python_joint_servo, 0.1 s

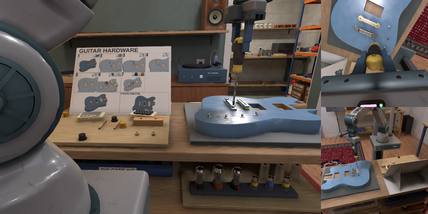R joints 40 36 2 68 -1 76 25, 528 -354 1119, 0 -1 -100, -89 -46 1, 31. Torso joints 546. Camera -96 -152 1134, 95 7 -31, 7 -100 -2
arm.servo_j([0.703, 0.628, 0.041, 1.191, -0.017, 1.334, 0.428])
arm.gripper.move(0.031)
torso.move(0.546)

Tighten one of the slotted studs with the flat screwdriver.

arm.servo_j([0.641, 0.627, -0.069, 1.197, 0.048, 1.337, 0.875])
arm.gripper.move(0.022)
